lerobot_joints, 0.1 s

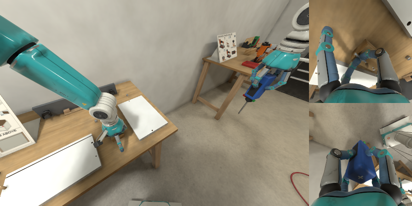R joints 53 54 -54 67 75 -82 -90, 536 -417 257, 1 0 -100, -33 94 0, 34, tips 0 -23 121, 23 0 121, 0 25 122, -24 0 122. L joints 71 21 -128 73 -109 34 -153, 420 191 37, 12 7 -99, -49 87 1, 1, tips 0 7 111, 79 0 120, 0 -8 111, -79 0 120. Torso joints 680. Base. Head 2 42. Camera 160 3 481, 74 3 -67, 3 -100 0
{"right_j1.pos": 52.5, "right_j2.pos": 54.4, "right_j3.pos": -53.6, "right_j4.pos": 67.1, "right_j5.pos": 75.2, "right_j6.pos": -81.8, "right_j7.pos": -90.0, "right_grip.pos": 27, "right_thumb_x.pos": 0.0, "right_thumb_y.pos": -23.2, "right_thumb_z.pos": 121.1, "right_index_x.pos": 23.4, "right_index_y.pos": 0.0, "right_index_z.pos": 121.0, "right_middle_x.pos": 0.0, "right_middle_y.pos": 24.7, "right_middle_z.pos": 122.1, "right_ring_x.pos": -24.4, "right_ring_y.pos": 0.0, "right_ring_z.pos": 121.7, "left_j1.pos": 71.1, "left_j2.pos": 20.7, "left_j3.pos": -128.3, "left_j4.pos": 73.1, "left_j5.pos": -108.5, "left_j6.pos": 34.3, "left_j7.pos": -153.0, "left_grip.pos": 1, "left_thumb_x.pos": 0.0, "left_thumb_y.pos": 6.6, "left_thumb_z.pos": 111.0, "left_index_x.pos": 79.4, "left_index_y.pos": 0.0, "left_index_z.pos": 120.3, "left_middle_x.pos": 0.0, "left_middle_y.pos": -7.5, "left_middle_z.pos": 111.4, "left_ring_x.pos": -79.4, "left_ring_y.pos": 0.0, "left_ring_z.pos": 120.1, "t1.pos": 679.6, "forward.pos": 0.0, "left.pos": 0.0, "turn_left.pos": 0.0, "pan.pos": 2.0, "tilt.pos": 42.0}

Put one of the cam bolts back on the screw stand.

{"right_j1.pos": 52.6, "right_j2.pos": 54.5, "right_j3.pos": -53.6, "right_j4.pos": 67.3, "right_j5.pos": 75.2, "right_j6.pos": -81.9, "right_j7.pos": -89.9, "right_grip.pos": 16, "right_thumb_x.pos": 0.0, "right_thumb_y.pos": 14.8, "right_thumb_z.pos": 92.5, "right_index_x.pos": -23.6, "right_index_y.pos": -1.0, "right_index_z.pos": 68.9, "right_middle_x.pos": 2.0, "right_middle_y.pos": -24.3, "right_middle_z.pos": 76.1, "right_ring_x.pos": 23.6, "right_ring_y.pos": -1.0, "right_ring_z.pos": 74.8, "left_j1.pos": 70.9, "left_j2.pos": 20.6, "left_j3.pos": -128.3, "left_j4.pos": 72.8, "left_j5.pos": -108.5, "left_j6.pos": 34.2, "left_j7.pos": -153.1, "left_grip.pos": 0, "left_thumb_x.pos": 0.0, "left_thumb_y.pos": 3.5, "left_thumb_z.pos": 108.8, "left_index_x.pos": 79.3, "left_index_y.pos": 0.0, "left_index_z.pos": 120.4, "left_middle_x.pos": 0.0, "left_middle_y.pos": -2.8, "left_middle_z.pos": 108.2, "left_ring_x.pos": -79.3, "left_ring_y.pos": 0.0, "left_ring_z.pos": 119.6, "t1.pos": 679.7, "forward.pos": 0.1, "left.pos": 0.0, "turn_left.pos": 0.0, "pan.pos": 1.9, "tilt.pos": 42.0}
